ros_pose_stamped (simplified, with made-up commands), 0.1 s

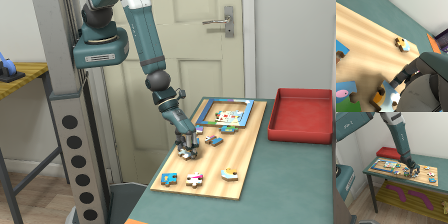R 336 -499 25, -4 -4 -100, 53 -85 2, 35, tips 15 12 125, 15 80 126, 7 44 73. Camera 304 -1659 699, -1 91 -42, 99 -4 -10
pose: {position: {x: 0.3359, y: -0.4990, z: 0.0250}, orientation: {x: 0.962, y: 0.273, z: -0.024, w: 0.016}}
gripper: {position: 0.0350}
thumb: {thumb_x: 0.0151, thumb_y: 0.0121, thumb_z: 0.1246}
index: {index_x: 0.0150, index_y: 0.0801, index_z: 0.1256}
middle: {middle_x: 0.0065, middle_y: 0.0440, middle_z: 0.0731}

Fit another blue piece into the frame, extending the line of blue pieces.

pose: {position: {x: 0.3354, y: -0.4983, z: 0.0284}, orientation: {x: 0.962, y: 0.273, z: -0.024, w: 0.016}}
gripper: {position: 0.0198}
thumb: {thumb_x: 0.0152, thumb_y: 0.0150, thumb_z: 0.1247}
index: {index_x: 0.0151, index_y: 0.0761, index_z: 0.1256}
middle: {middle_x: 0.0065, middle_y: 0.0440, middle_z: 0.0701}
